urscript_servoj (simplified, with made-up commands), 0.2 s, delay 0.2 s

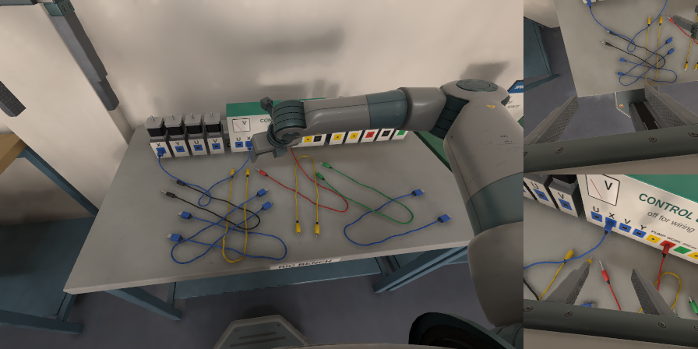R joints 87 33 -96 118 -126 75 76, 640 -83 100, 49 12 -86, 24 -97 0, 80. L joints 141 48 -107 113 129 -98 62, 455 257 423, 0 0 -100, 0 -100 0, 128. Torso joints 728. Base. Camera 133 -8 590, 65 -8 -75, -12 -99 0
right: servoj([1.5247, 0.5756, -1.6815, 2.0519, -2.1909, 1.3152, 1.3345])
right: rq_move(95)
left: servoj([2.4535, 0.8401, -1.8635, 1.9662, 2.2438, -1.7085, 1.0863])
left: rq_move(0)
set_torso([0.728])
set_base([0.000, 0.000, 0.0000])

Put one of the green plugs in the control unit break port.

right: servoj([1.5269, 0.9068, -1.7150, 2.1578, -2.1422, 1.1270, 1.0303])
left: servoj([2.4537, 0.8388, -1.8638, 1.9648, 2.2438, -1.7097, 1.0860])
set_base([0.000, 0.000, -0.0004])
